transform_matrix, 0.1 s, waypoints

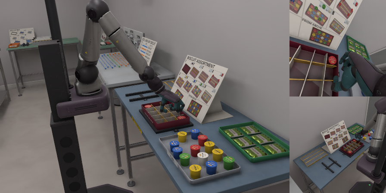R 423 -245 925, -2 3 -100, 93 -37 -3, 27, tips 16 17 107, 16 76 108, 6 43 74, -10 40 66, -22 40 59. Base. Camera -22 -1389 1460, 25 91 -34, 95 -29 -7
matrix: 0.371 0.929 -0.020 0.423 0.929 -0.370 0.029 -0.245 0.020 -0.029 -0.999 0.925; gripper: 0.027; thumb: 0.016 0.017 0.107; index: 0.016 0.076 0.108; middle: 0.006 0.043 0.074; ring: -0.010 0.040 0.066; little: -0.022 0.040 0.059
base: 0.000 0.000 0.000

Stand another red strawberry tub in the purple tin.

matrix: 0.245 0.969 -0.010 0.438 0.969 -0.245 0.017 -0.325 0.014 -0.014 -1.000 0.925; gripper: 0.028; index: 0.017 0.076 0.108; ring: -0.010 0.041 0.066
base: 0.000 0.000 -0.001
